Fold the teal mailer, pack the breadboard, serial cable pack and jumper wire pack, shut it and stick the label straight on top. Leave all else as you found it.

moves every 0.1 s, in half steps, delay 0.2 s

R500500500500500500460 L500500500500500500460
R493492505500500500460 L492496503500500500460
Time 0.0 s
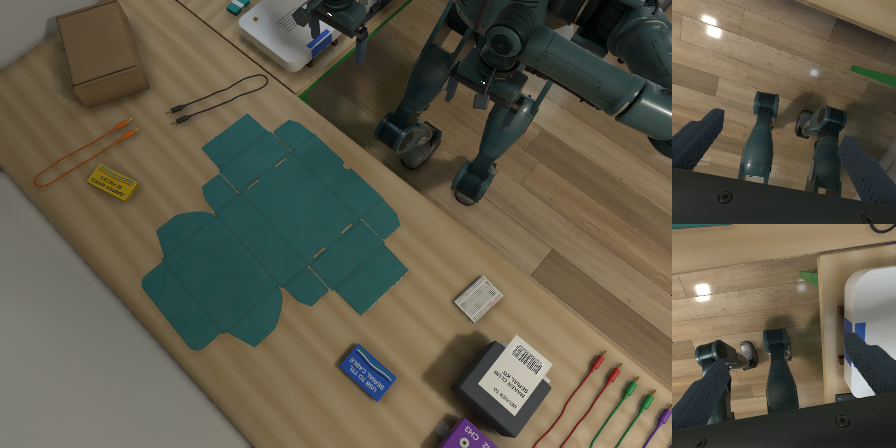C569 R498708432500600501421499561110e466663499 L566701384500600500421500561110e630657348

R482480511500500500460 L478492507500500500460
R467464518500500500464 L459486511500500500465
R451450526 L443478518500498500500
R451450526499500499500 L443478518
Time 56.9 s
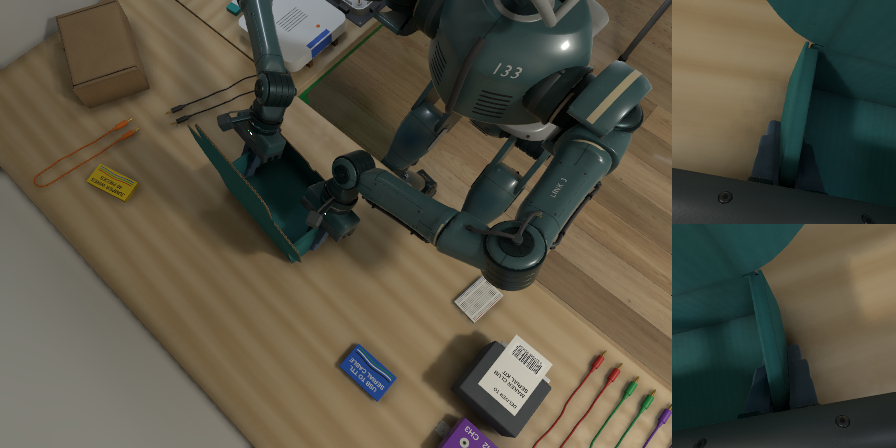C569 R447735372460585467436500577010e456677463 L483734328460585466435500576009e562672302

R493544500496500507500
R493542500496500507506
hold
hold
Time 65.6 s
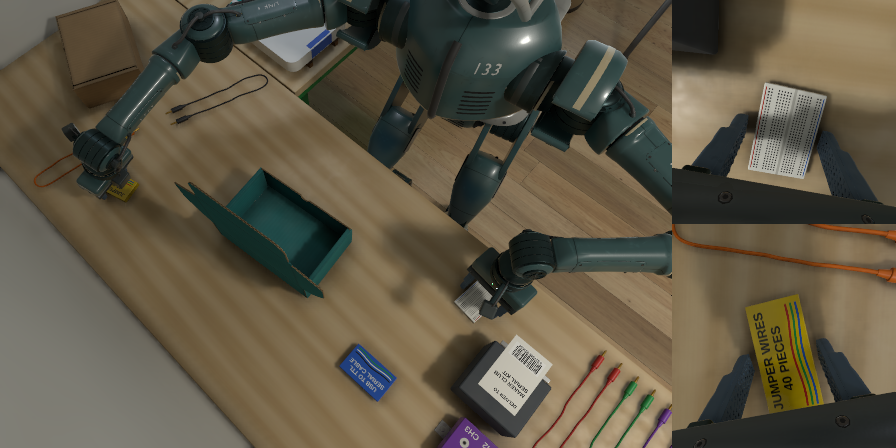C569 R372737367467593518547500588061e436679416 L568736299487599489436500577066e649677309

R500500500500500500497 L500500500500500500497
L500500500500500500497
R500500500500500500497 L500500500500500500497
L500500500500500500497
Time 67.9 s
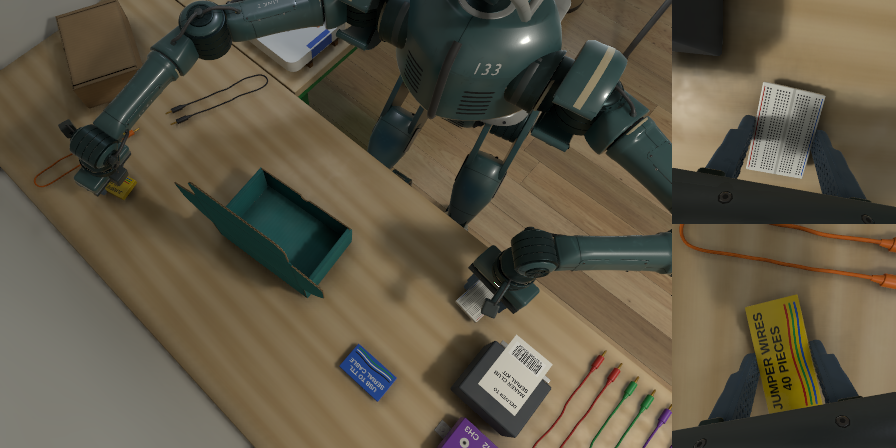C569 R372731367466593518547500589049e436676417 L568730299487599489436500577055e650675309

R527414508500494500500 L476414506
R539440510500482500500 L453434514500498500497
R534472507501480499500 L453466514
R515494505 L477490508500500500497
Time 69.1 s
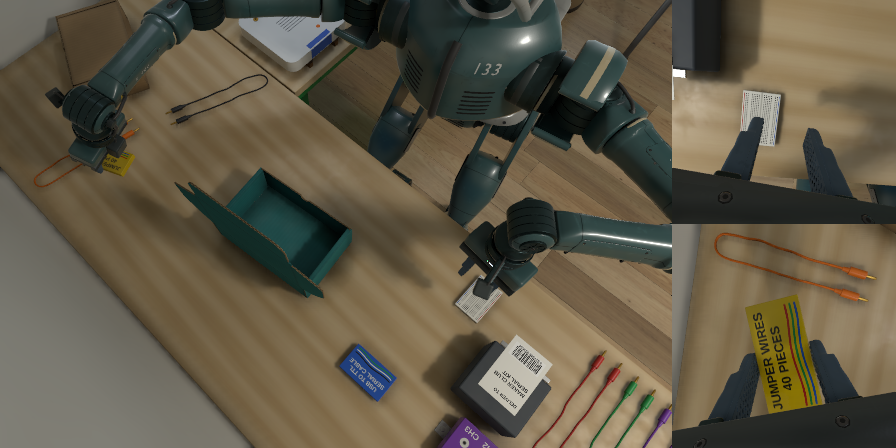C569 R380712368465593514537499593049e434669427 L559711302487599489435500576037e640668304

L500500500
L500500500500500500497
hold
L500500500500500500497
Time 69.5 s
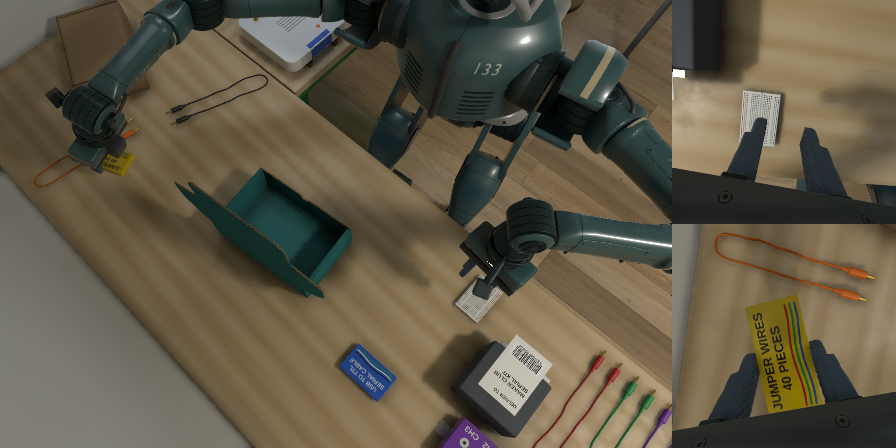C569 R380712368465593514537499593049e434669427 L559711302487599489435500576031e640668304

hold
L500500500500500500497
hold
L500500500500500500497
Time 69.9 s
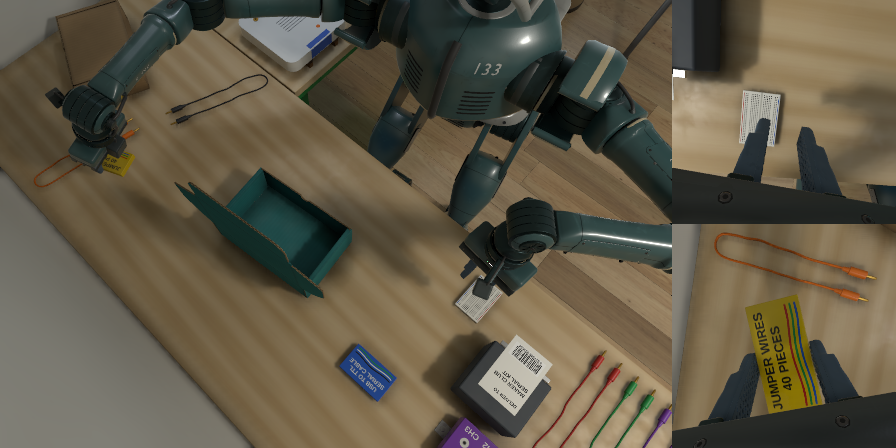C569 R380712368465593514537499593049e434669427 L559711302487599489435500576025e640668304

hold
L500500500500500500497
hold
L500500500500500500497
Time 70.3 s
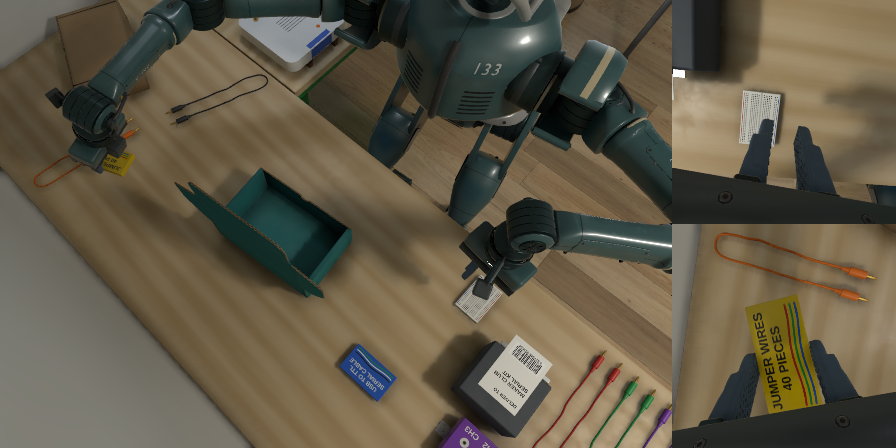C569 R380712368465593514537499593049e434669427 L559711302487599489435500576019e640668304

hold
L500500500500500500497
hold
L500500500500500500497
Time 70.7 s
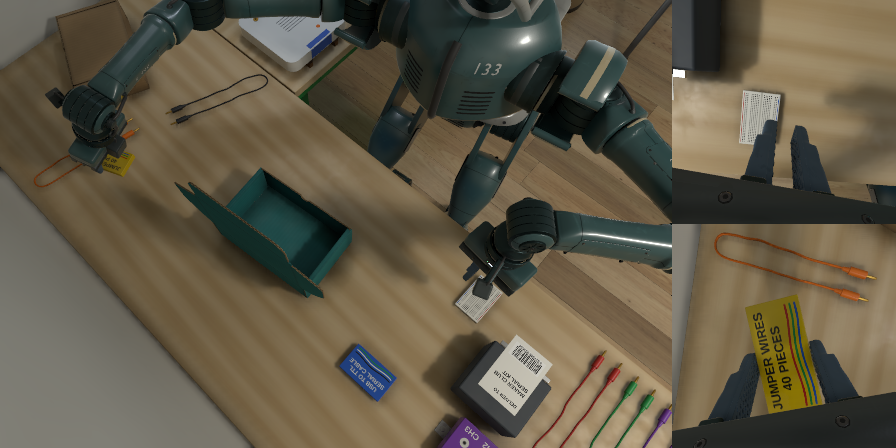C569 R380712368465593514537499593049e434669427 L559711302487599489435500576013e640668304

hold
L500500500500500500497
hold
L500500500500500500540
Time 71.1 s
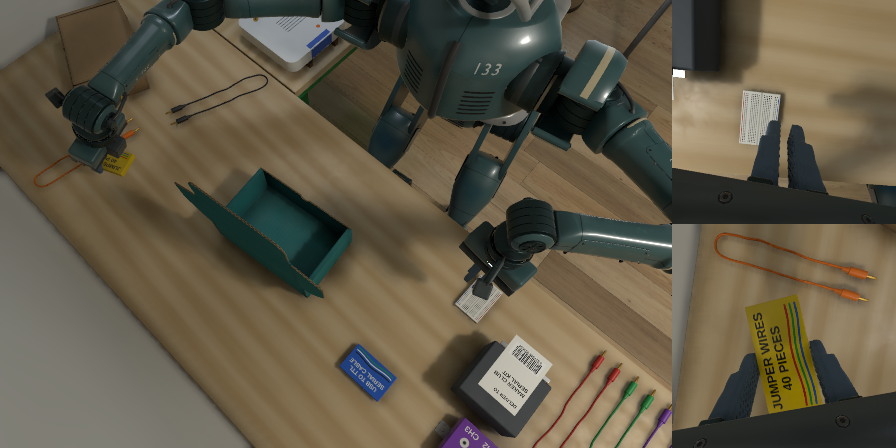C569 R380712368465593514537499593049e434669427 L559711302487599489435500576002e640668304

R514498503500494500500 L501502499500500500540
R532496508500486500500 L504506499500498500540
R560494515500476500500 L509512497500496500540
R586494518500466500500 L513516496500496500540
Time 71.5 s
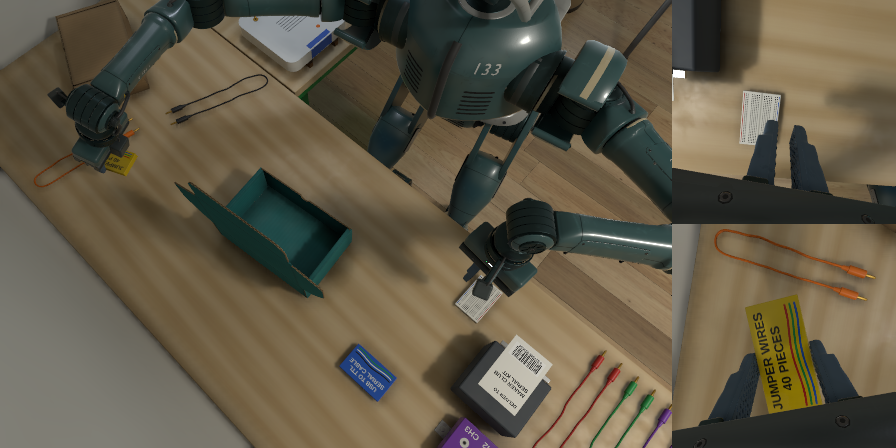C569 R383712369464593513532499595049e434669430 L559712302487599489435500576023e640668304

R600494522500460497500 L516518493500496500540
R605494522500458497500 L516518493500494500540
R604494512501458499500 L514520495500494500500
R602496498501458499500 L514520495500494500500
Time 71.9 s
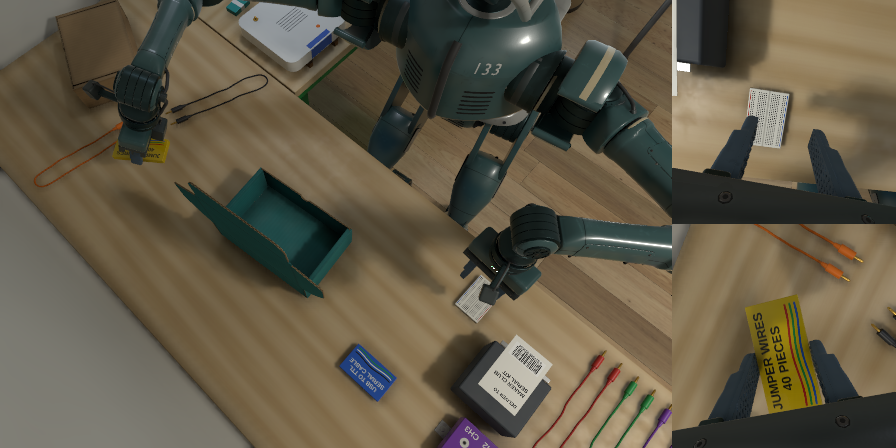C569 R401711373463593503508499600049e434670443 L562715301487599489433500574054e643670305

R597500472500456497500 L514518495500494500500
R592502446500456497500 L516518493500494500500
R590504432502456496500e495488450 L511516495
R590504427500456497500e496486440 L509512497500498500500
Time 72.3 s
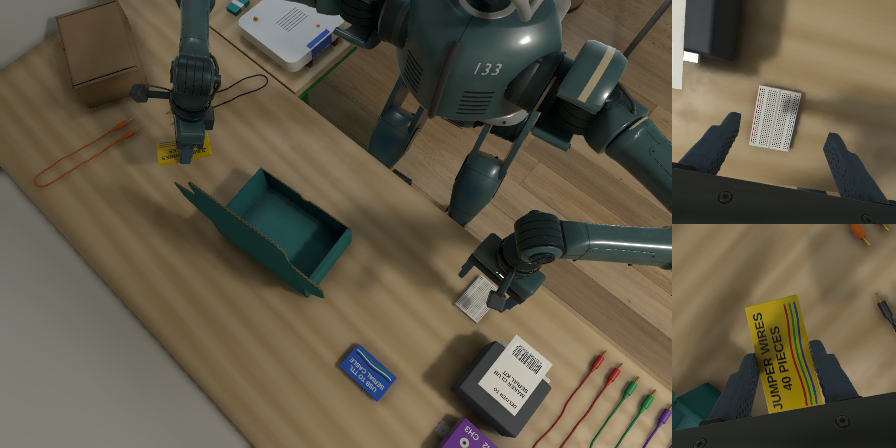C569 R423710370464593491475499597049e434670449 L565719300488599488429500571081e646671307

R589502428501456499500e498490436 L506506497
R590504429501456499500e501490434
R589504431499456499500
R587502432499458499500
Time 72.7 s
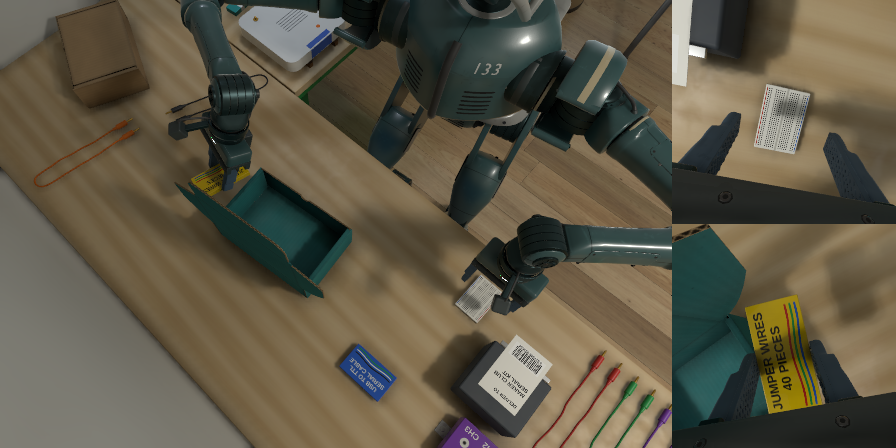C569 R445711352471594480441499581049e434667433 L567722299488599488428500570081e648673308

R571502444500464497500
R551502461500474497500
R529500478499486499500
hold
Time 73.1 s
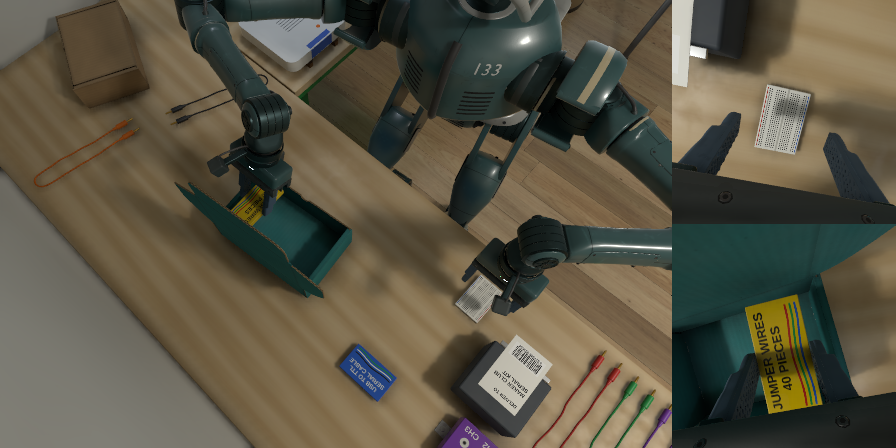C569 R461712340479594474422500562049e436667420 L567722299488599488428500570081e648673308

hold
hold
R499520499 L503514503
R499544499 L504530504
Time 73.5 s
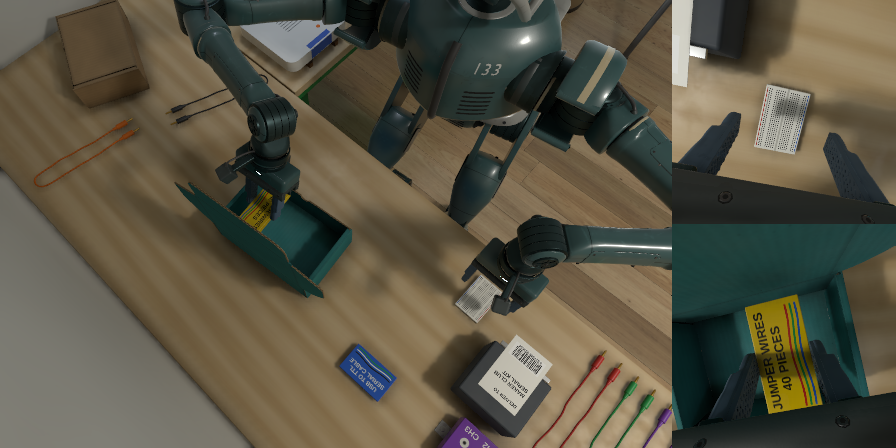C569 R462712339479594473421500561049e436667419 L567721299488599488428500570081e648673308

R500572500 L505546506
R500586500 L505552506500502500500
R500582500 L503546503
R500564500 L500534500
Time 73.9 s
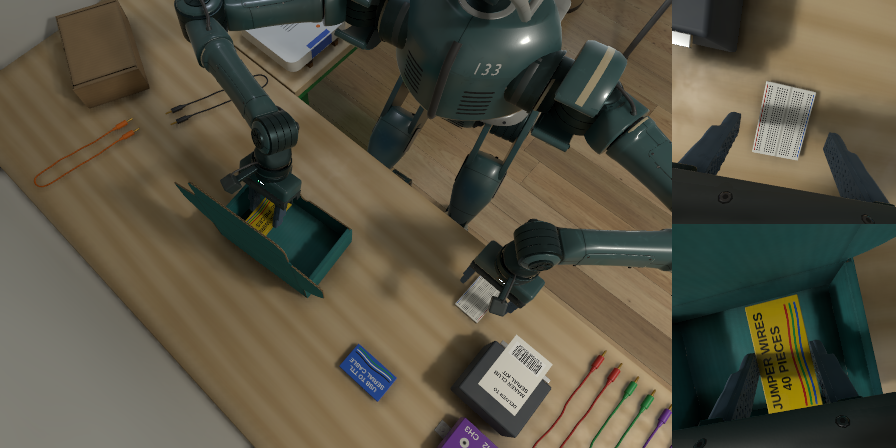C569 R462726339479594473421500561049e435673419 L568730300488599488429500570081e649675309

R500540500 L500522500
R500520500 L500514500
R500508500
hold
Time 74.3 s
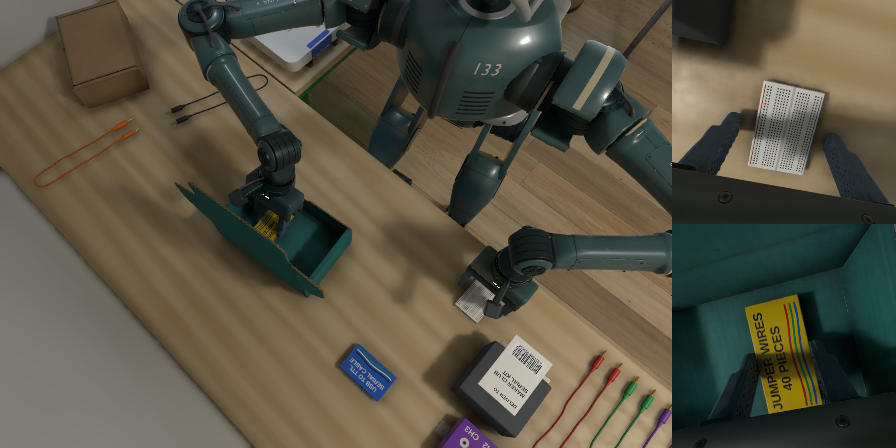C569 R462736339480594473421500561049e435677419 L568736300488599488429500570081e649677309

hold
R500500500500500500513 L499500499500500500497
hold
L500500500500500500497
L501500501500500500497
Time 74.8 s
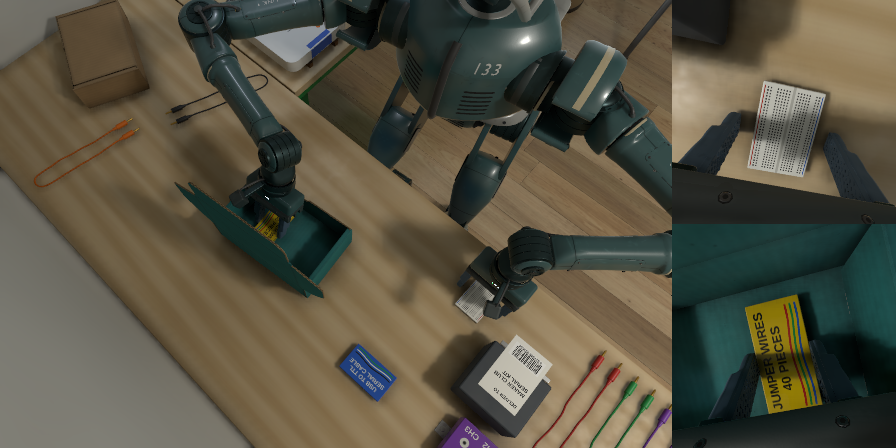C569 R462736339479594472421500561056e435678419 L568736300488599488429500570078e649677308

L500500500500500500497
L500500500500500500497
L500500500500500500497
L500500500500500500497
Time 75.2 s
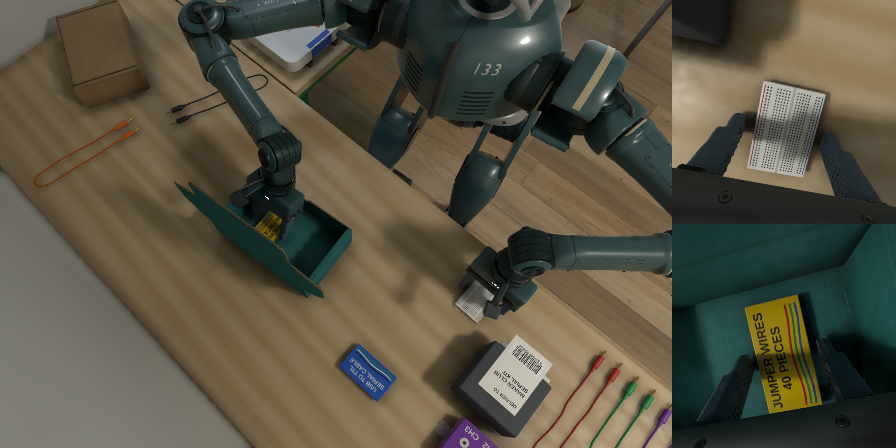C569 R462736339479594473421500561062e435678419 L568736300488599488429500570072e649677309

L500500500500500500497
L500500500500500500497
L500500500500500500497
L500500500500500500497
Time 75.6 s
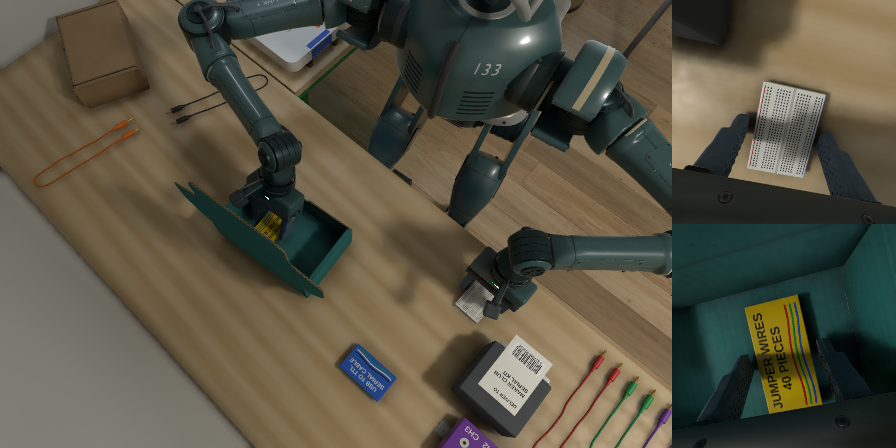C569 R462736339479594473421500561062e435678419 L568736300488599488429500570066e649677309

L500500500500500500497
L500500500500500500497
L500500500500500500497
L500500500500500500497
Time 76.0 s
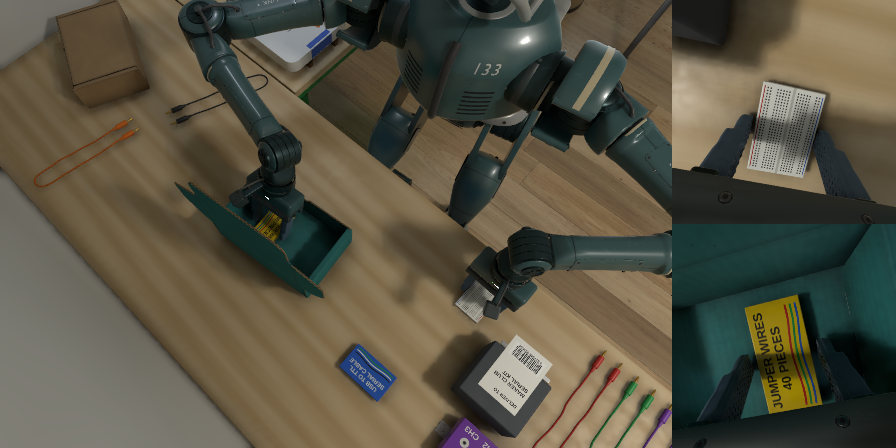C569 R462736339479594473421500561062e435678419 L568736300488599488429500570060e649677309

L500500500500500500497
L500500500500500500497
L500500500500500500497
hold
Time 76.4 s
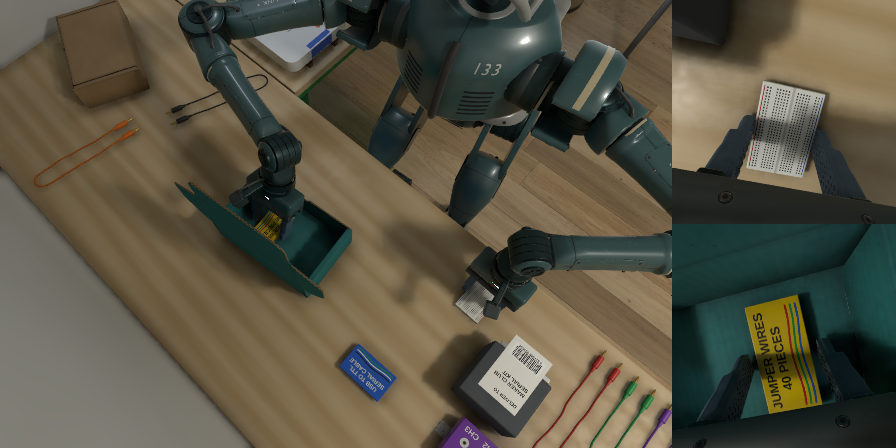C569 R462736339479594473421500561062e435678419 L568736300488599488429500570055e649677309

L500500500500500500497
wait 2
R500498500 L500500500500500500497
R500492500 L500498500
R500476500 L500488500
R500460500 L500472500
R500436500 L500446500
R499414501500500500497e501456504 L499424499e500470500
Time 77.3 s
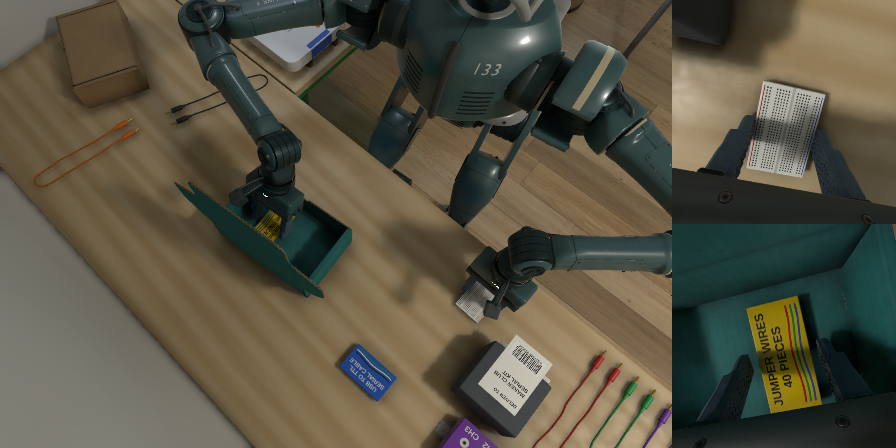C569 R462732339479594472421500561062e435676419 L568734300488599488429500570055e649676309

R493412510501500499500 L490414501
R481420518502498496500 L476414506
R459444533502498490500 L451434515
R440464550503498486500 L430460522499498499500
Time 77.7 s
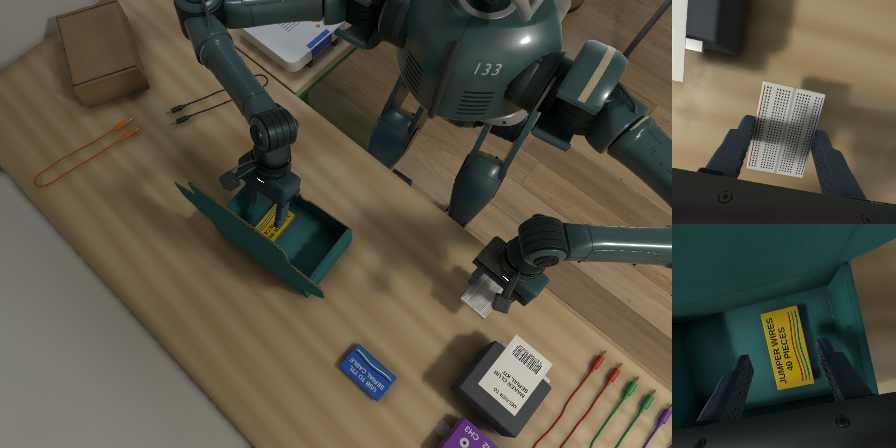C569 R461715341480594473420501560062e435667422 L566718300488598488429500570055e646670307

R429478558503498483496 L414482525499496499500
R424482563503498483500 L406496528500496500500
R426482564505498482500 L404502529500496500500e396484474
R426482564505496482500 L403502531499496501500e394480484
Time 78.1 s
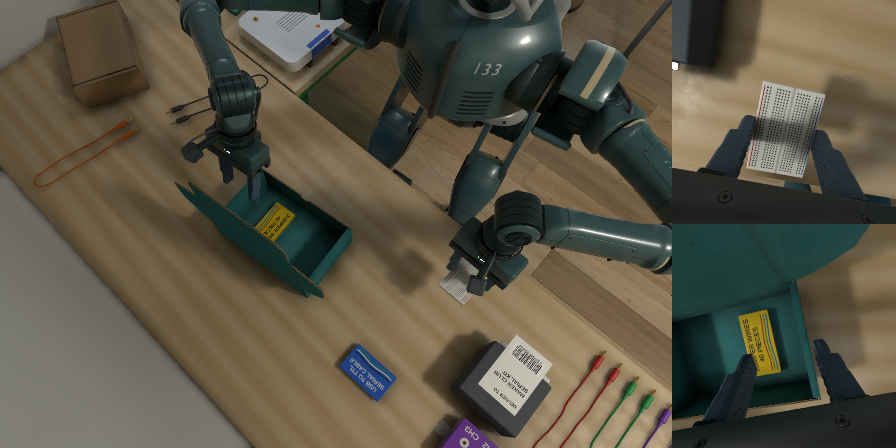C569 R449707350489596474420507559055e434668435 L553710304489599487428501569055e632666301

R426482561503496483500 L403502531499496501500
R429482558505498485500 L404502529501496501500
R445486546503498489500 L404502529501496501500
R464492531502498493500 L403502528499496501500
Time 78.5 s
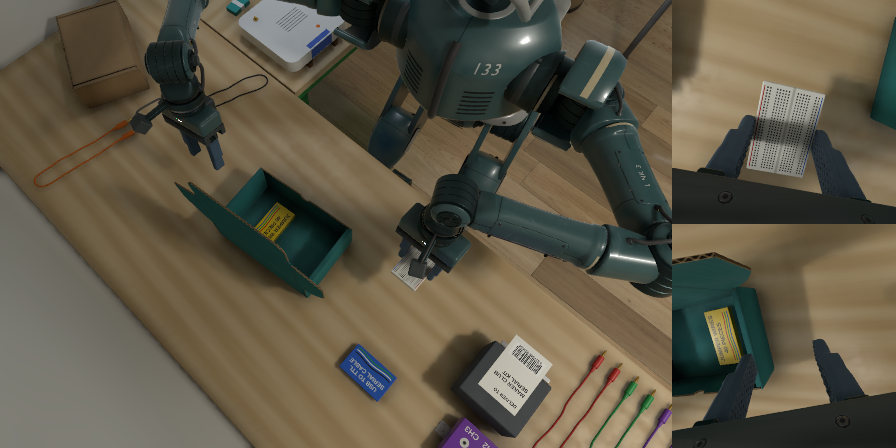C569 R433704364503597477420516558055e434670449 L531710311489598487426501567055e609663297

R482496516502500496500 L403502528499496501500
R494498505 L404502529500496500500
L404502529500496500500
L404502529499496501500
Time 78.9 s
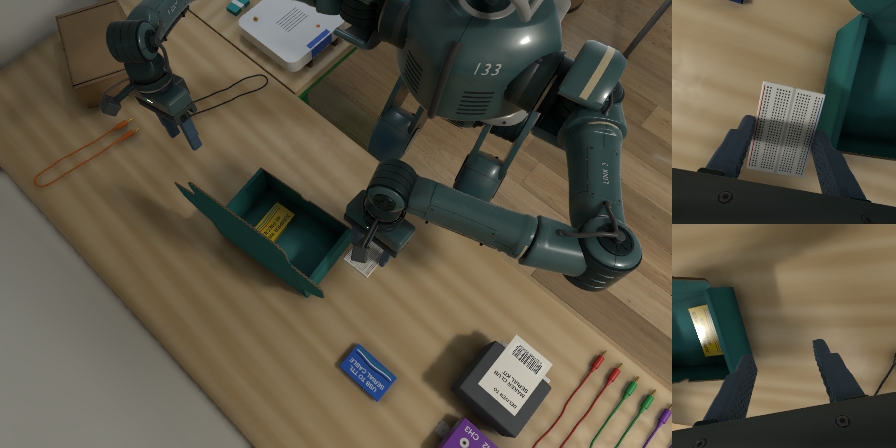C569 R424701371511597479421521557055e435671452 L510711317489599487423500564055e586662300

L406500528500496503500
L410500527500496503500
L429502520
L451502513
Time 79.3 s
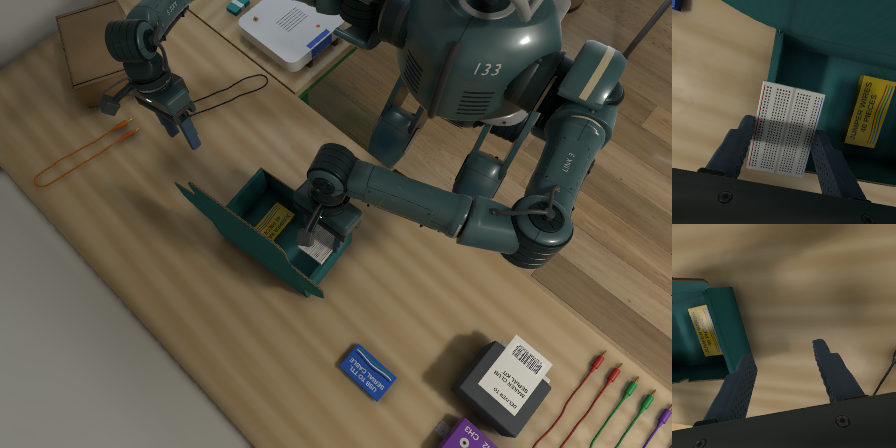C569 R424701371510597479421521557055e435671452 L489711324490599487421500562055e565662309

L476500503499500501500
hold
hold
hold
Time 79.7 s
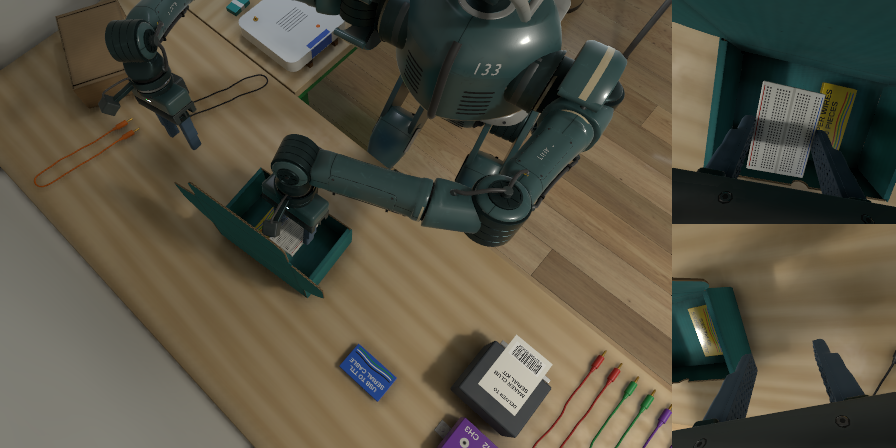C569 R424701371510597479421521557055e435671452 L477712327490599486421500561055e555662316

hold
L500518500
L500542500
L500570500
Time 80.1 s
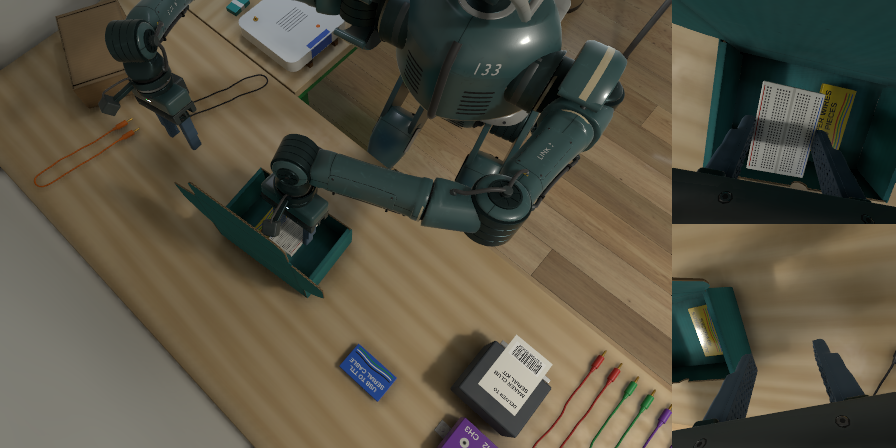C569 R424701371510597479421521557055e435671452 L477712327489598486421500561055e555663316

L500586500
L500580500
L501564501
L501540501
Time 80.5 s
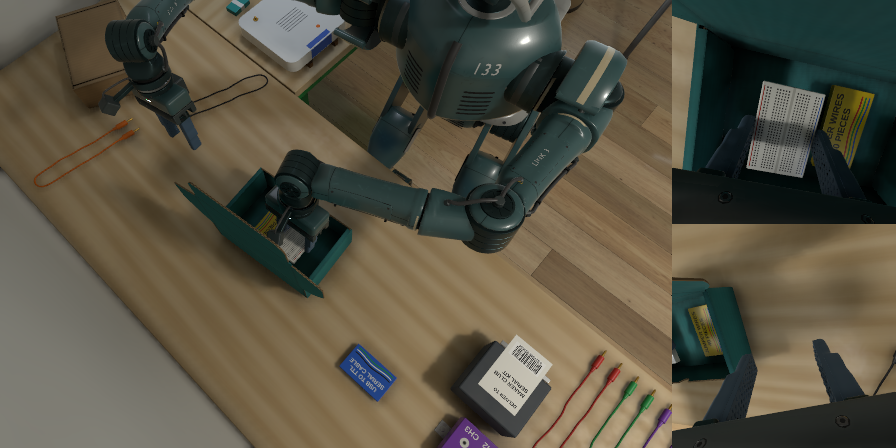C569 R424701371510597479421521557055e435671452 L477725327490598486421500561055e555669315

L500522500500500500513
hold
hold
L500500500
